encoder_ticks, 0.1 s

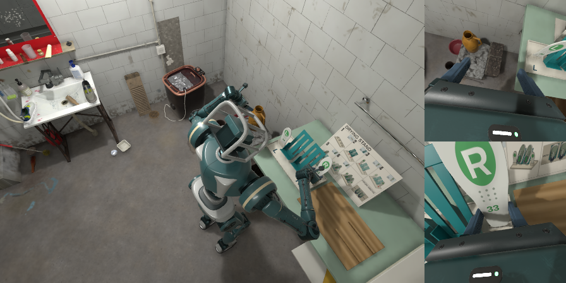R joints 36 50 -55 111 11 -66 69, 552 -259 927, 78 -11 -62, -15 -99 -2, 53. L joints 23 46 4 126 52 -100 16, 468 326 1089, 63 -11 -77, -18 -98 0, 104. Torso joints 449. Base. Camera -373 -438 2292, 33 45 -83, 81 -59 0
2460,2617,1420,3309,2169,1293,2828,53,2314,2569,2092,3483,2641,912,2234,104,449,0,0,2048

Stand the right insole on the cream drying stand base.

2437,2617,1421,3311,2114,1313,2855,43,2314,2569,2091,3483,2641,912,2234,104,449,0,0,2048
